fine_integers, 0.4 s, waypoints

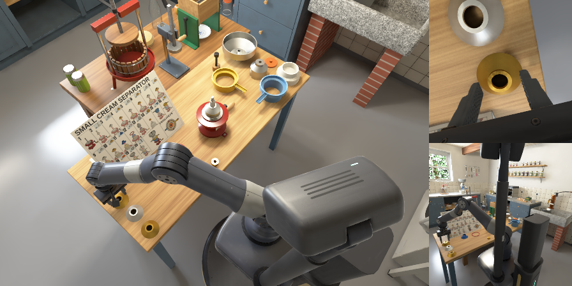R 571 288 39, 0 1 -100, 1 100 1, 54. Base. Camera 17 348 1155, 33 -39 -86, -76 -65 1
57121,28846,3856,140,31415,134,5381,0,0,0

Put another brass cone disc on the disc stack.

57139,28767,3023,133,31397,147,5381,11,-18,2
